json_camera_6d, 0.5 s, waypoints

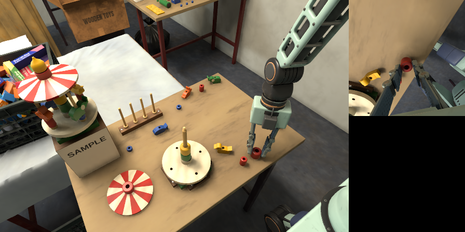R 271 107 701, 2 78 63, 95 18 -25, 30. Base. Camera 656, -7 -66 -75
{"arm": {"position": [0.271, 0.107, 0.701], "rotation": [0.309, -0.601, 0.737, 0.951, 0.179, -0.253], "gripper": 0.030}, "base": [0.000, 0.000, 0.000]}

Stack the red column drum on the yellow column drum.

{"arm": {"position": [0.144, 0.026, 0.588], "rotation": [0.309, -0.601, 0.737, 0.951, 0.178, -0.253], "gripper": 0.022}, "base": [0.000, 0.000, 0.000]}
